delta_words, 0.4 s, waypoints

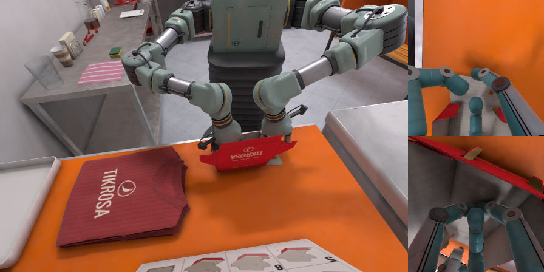R 65 557 404, 26 95 -15, 6 14 99, 6, tips 0 -6 142, 7 4 144, 17 -10 108. L 218 547 437, 28 96 3, 71 -18 -68, 10, tips 0 0 147, 17 -9 108, -17 -10 108. Base. Camera 571, -6 74 67, 100 8 0

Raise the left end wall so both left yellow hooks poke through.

R down 9 away 1 tipaway 1 open 5t500502499i509503506m500500500 L left 4 down 11 near 1 open 1t500500499i500500500m501500500 B500500500
